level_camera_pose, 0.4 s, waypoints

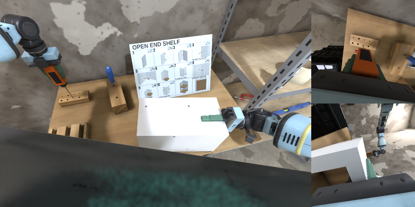R 181 466 268, -100 0 -2, 0 -100 0, 18. L -437 428 473, -1 100 0, 97 1 23, 42. Base. Head 9 53. Camera 627, 0 80 60, 100 0 0
R545616317400500498500400500018 L391607368499600500597501523042 B500500500 E500500

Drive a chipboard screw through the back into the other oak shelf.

R545617317400499498501400499001 L391608368499600500597501523032
